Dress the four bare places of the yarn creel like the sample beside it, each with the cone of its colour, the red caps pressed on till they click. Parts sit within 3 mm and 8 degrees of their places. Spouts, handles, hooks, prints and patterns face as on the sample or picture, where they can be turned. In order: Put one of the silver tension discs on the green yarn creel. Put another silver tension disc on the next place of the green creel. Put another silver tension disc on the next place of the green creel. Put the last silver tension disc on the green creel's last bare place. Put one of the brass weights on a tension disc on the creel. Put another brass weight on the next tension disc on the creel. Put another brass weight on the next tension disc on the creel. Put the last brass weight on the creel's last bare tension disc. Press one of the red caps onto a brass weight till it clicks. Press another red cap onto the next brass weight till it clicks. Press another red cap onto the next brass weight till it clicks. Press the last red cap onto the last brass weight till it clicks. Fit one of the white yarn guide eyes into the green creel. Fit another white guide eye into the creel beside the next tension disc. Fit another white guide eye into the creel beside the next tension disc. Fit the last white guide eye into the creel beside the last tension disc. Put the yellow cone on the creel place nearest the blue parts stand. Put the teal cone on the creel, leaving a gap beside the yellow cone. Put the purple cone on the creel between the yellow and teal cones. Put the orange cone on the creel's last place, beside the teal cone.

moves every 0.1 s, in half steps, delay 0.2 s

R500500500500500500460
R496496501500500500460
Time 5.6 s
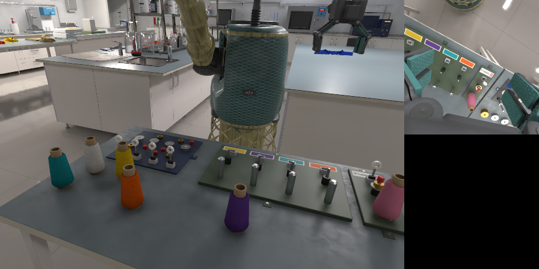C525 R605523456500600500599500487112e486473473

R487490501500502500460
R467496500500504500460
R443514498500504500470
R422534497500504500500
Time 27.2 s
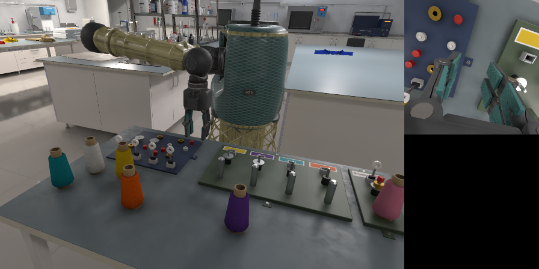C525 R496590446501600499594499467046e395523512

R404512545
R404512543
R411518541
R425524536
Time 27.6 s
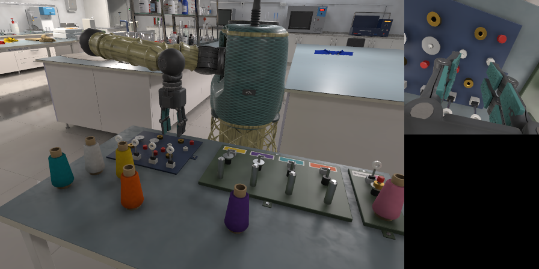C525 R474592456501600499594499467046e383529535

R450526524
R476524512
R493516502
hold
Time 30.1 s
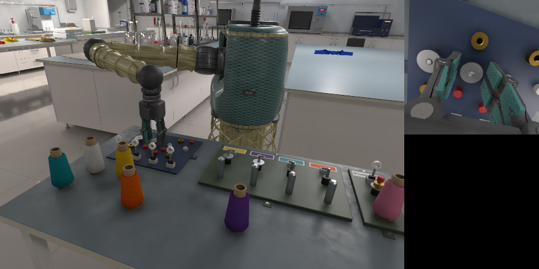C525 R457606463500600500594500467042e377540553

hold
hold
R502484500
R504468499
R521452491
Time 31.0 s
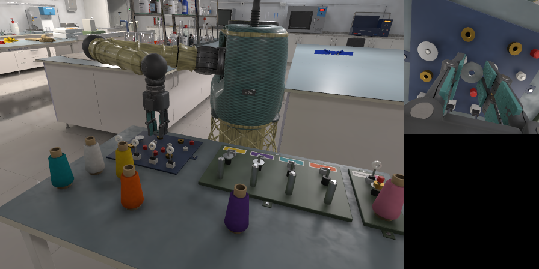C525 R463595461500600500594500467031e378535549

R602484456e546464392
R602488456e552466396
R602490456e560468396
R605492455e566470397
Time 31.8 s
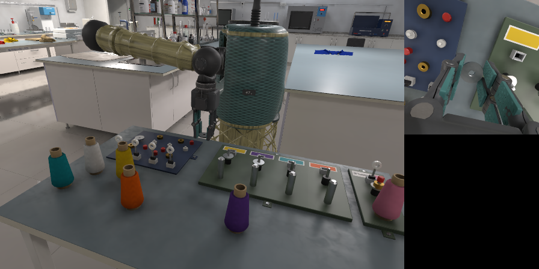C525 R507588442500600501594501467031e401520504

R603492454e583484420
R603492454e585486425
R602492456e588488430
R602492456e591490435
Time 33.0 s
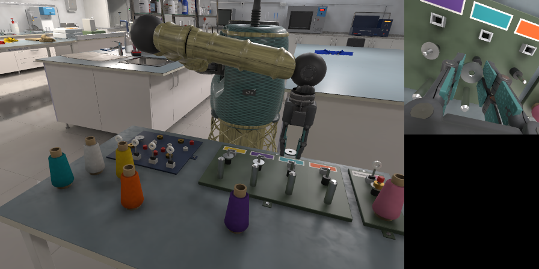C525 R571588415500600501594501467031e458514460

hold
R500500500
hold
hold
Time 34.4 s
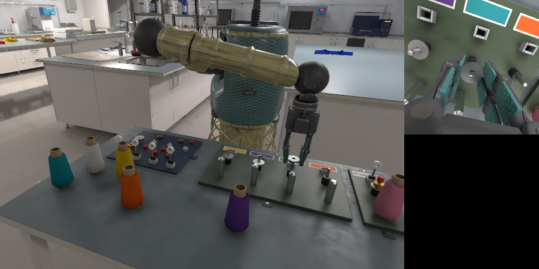C525 R572593414500600500594500467031e461517458

R502520500
R500526500
R500526500
R500522502
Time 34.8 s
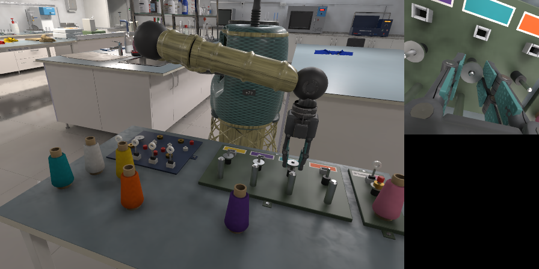C525 R572597414500600500594500467031e461518457

R500516502
R500510500
hold
hold
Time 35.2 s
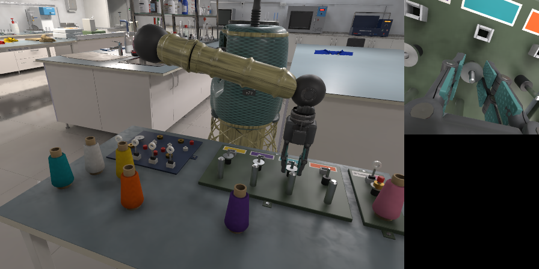C525 R572601414500600500594500467031e461521457

R500502500500500502514
hold
hold
hold
hold
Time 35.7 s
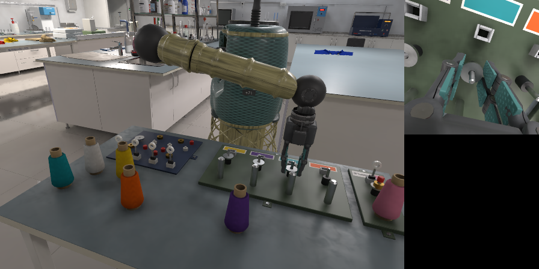C525 R572601414500600500594500467031e462521457

hold
hold
hold
hold
hold
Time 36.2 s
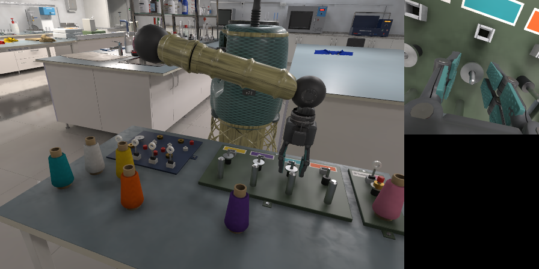C525 R572602414500600500594500467046e462521457

R500486500
R500468500
R500448502
R495438505
R470446513
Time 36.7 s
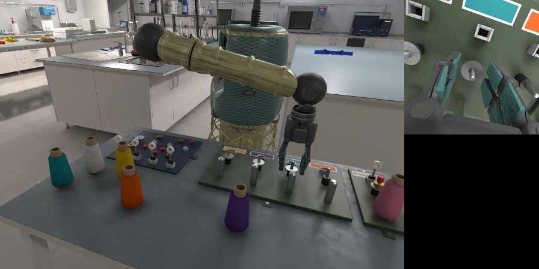C525 R572598414500600500594500467046e461519457

R442466526
R415482534
R403494541e406504546
R398502544
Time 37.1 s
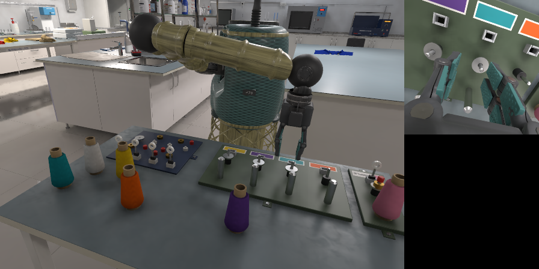C525 R566588417500600500594500467046e455513462

R397504546
R397504546502500500500
R396504543
R396504543
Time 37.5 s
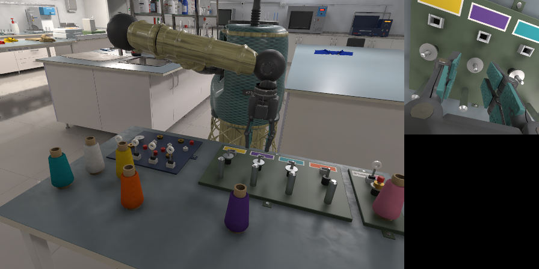C525 R544587426500600499594500467046e434514473

R396504543e412520577
R398504544
R398504544
R396502543
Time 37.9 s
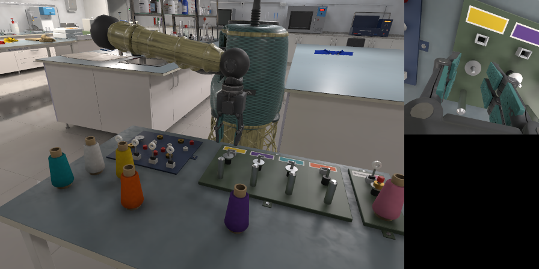C525 R522588435500600499594500467046e414516489

R395502545
R397504546e431530598
R398504544e437536599
R396504543
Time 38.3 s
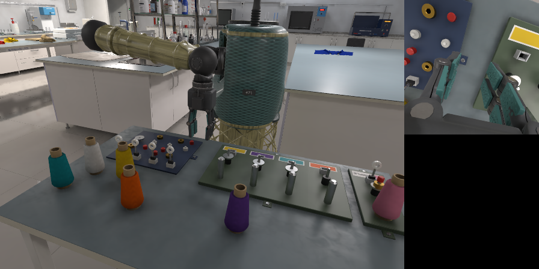C525 R499589445500600500594500467046e397520509

R398504544
R398504544
R398504544
R396506543
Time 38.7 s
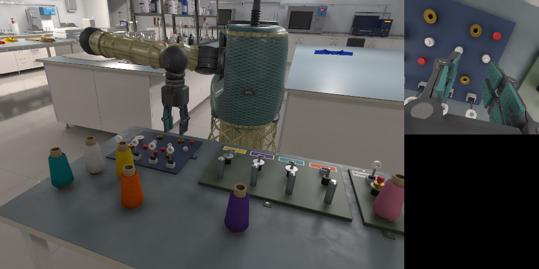C525 R477589454500600500594500467046e384528532

R398510544
R405522540
R419530535
R446532523
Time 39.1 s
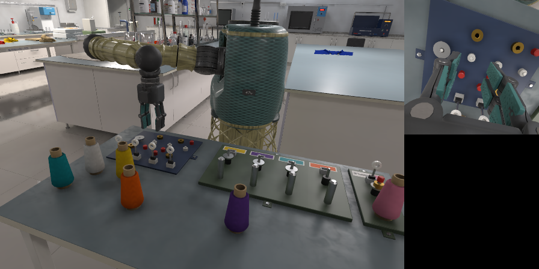C525 R454591464500600500595500467046e377536556

R475530510
R493518502
hold
R500498500
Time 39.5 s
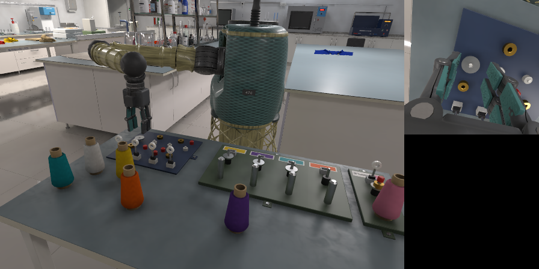C525 R442598469500600500594500467046e375543569

hold
hold
hold
R502498499
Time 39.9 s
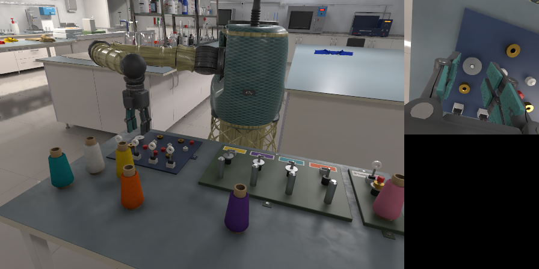C525 R442598469500600500594500467046e375543569

R504498499
hold
hold
hold
R500508500
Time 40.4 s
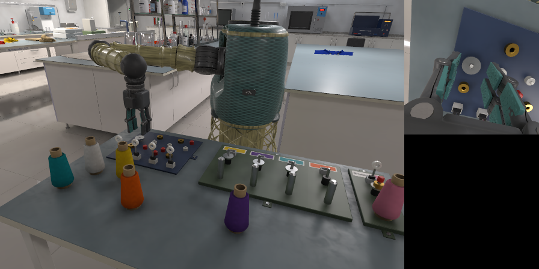C525 R442598469500600500594500467046e375543569

R500518500
R500524500
R502526500
R502524500
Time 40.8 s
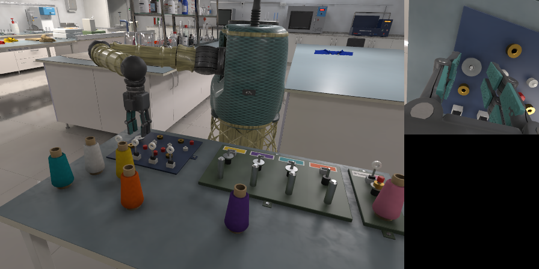C525 R442601469500600500594500467046e375543569

R500518500
R500510500
R502504500
hold
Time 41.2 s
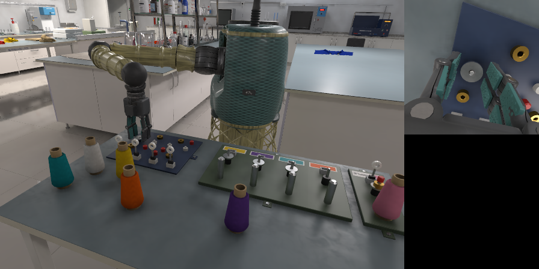C525 R442605469500600500594500467046e375544569

R502500500500500500476
hold
hold
hold
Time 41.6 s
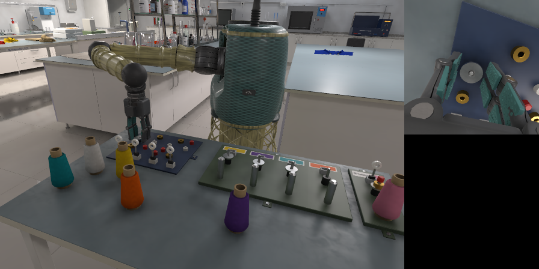C525 R442606469500600500594500467036e375544569

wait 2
R500486500
R504470499
R518450494
R535438484e503482464
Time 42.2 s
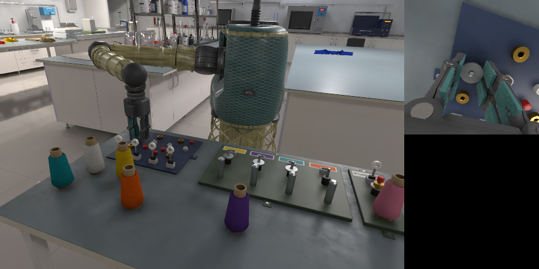C525 R442605469500600500594500467031e375544569

R560442474
R583456466
R595468460
R600478458
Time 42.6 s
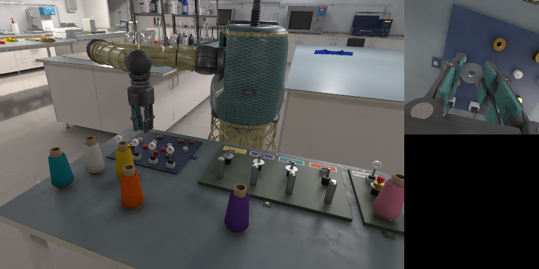C525 R449593466500600500594500467031e376540561

R600486458500500498500
R600490458
R600494458e543470397
R601496460e549476397
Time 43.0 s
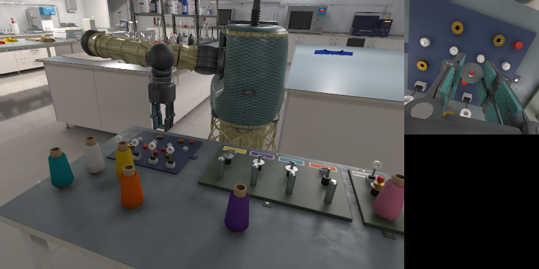C525 R470588457499600501594501467031e382529539

R601498460
R600498458
R600498458
R602498458
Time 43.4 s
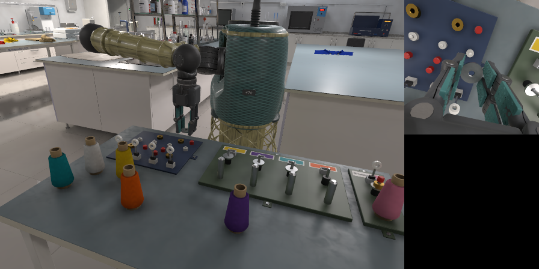C525 R492588448499600501594501467031e393522516

R601498460e570484413
R599498459e573492416
R600500458
R600498458
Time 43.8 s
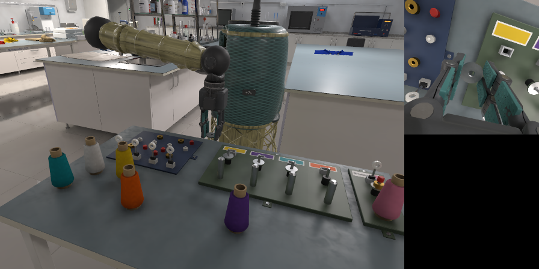C525 R513587439499600501594501467031e408517496

R600498458
R599498459
R599498459
R600498458e587500442
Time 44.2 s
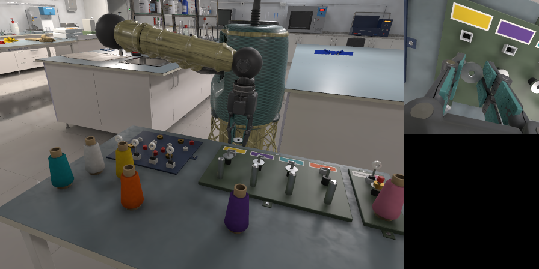C525 R535587431500600501594501467031e426514479

R600500458e588504446
R598500457e591502451
R598498457e594500456
R599496459e595504458
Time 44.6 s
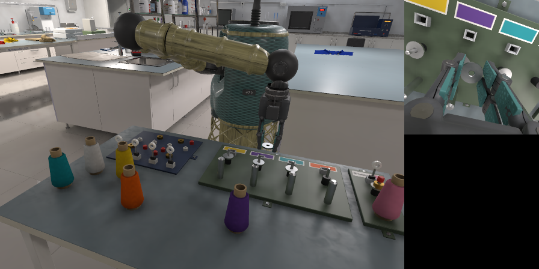C525 R557587422500600501594501467031e446513466

R599498459
R597502459
R591508459
R579514465
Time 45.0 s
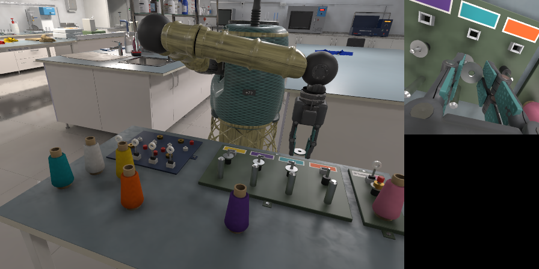C525 R578586413500600501594501467031e467514457

R552522476
R524524488
R506514493
R500504498498500500500
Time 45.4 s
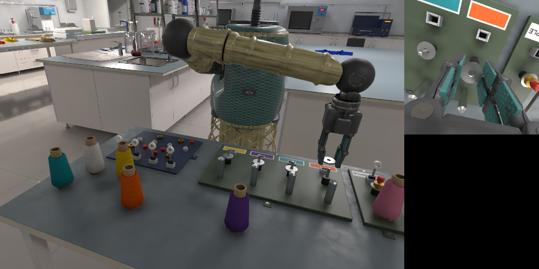C525 R595589406500600501594501467031e485517452

hold
hold
hold
hold
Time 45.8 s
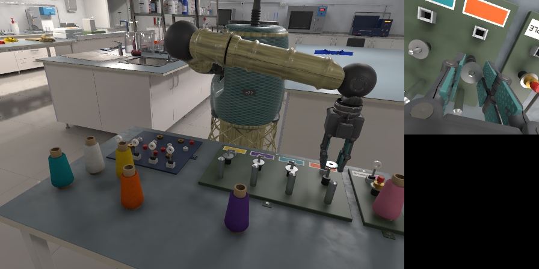C525 R596591406500600500594500467031e486517451

R498498500
R498500501
R498500501
hold
hold
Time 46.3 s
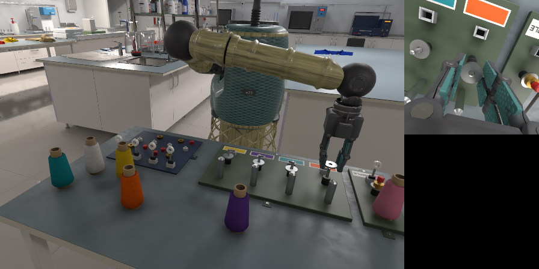C525 R596591406500600500594500467031e485517451

hold
R502504500
R502510500
R500514500
R500514500
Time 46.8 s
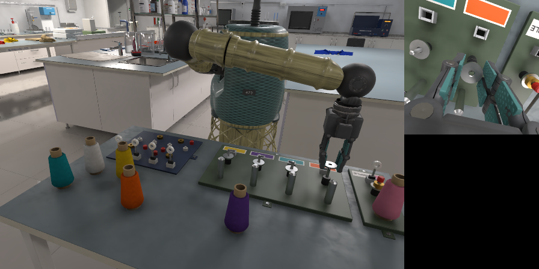C525 R596592406500600500594500467031e485518451

R500516500
R500520500
R500526500
R500526500
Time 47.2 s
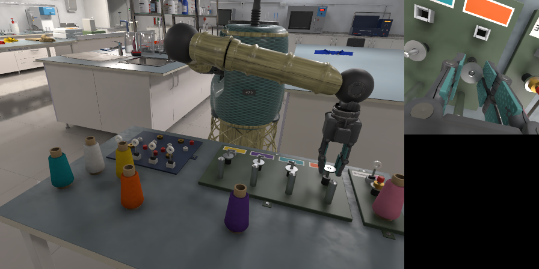C525 R596595406500600500594500467031e485519451

R500522500
R500516500
R500510500
hold
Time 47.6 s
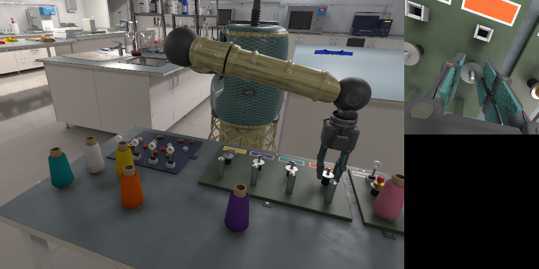C525 R596600405500600500594500467031e485522450

R500502500
hold
hold
R500502500500500500514
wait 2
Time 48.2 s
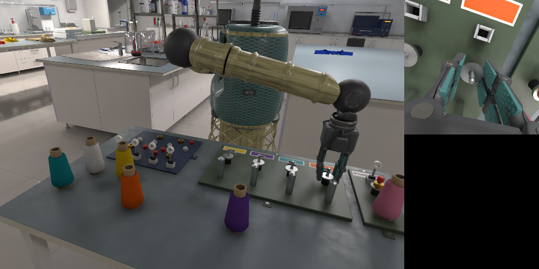C525 R596601405500600500594500467031e485522450

hold
hold
hold
R500486500
R500470500
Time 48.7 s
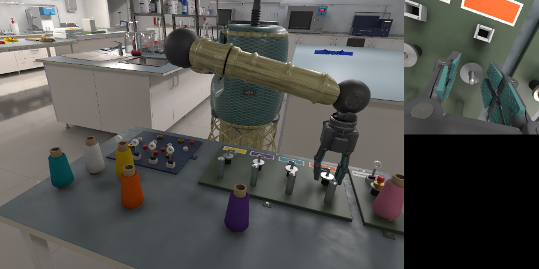C525 R596602405500600500594500467046e485523450

R500450502
R497438503500500500488
R480444513
R457462524
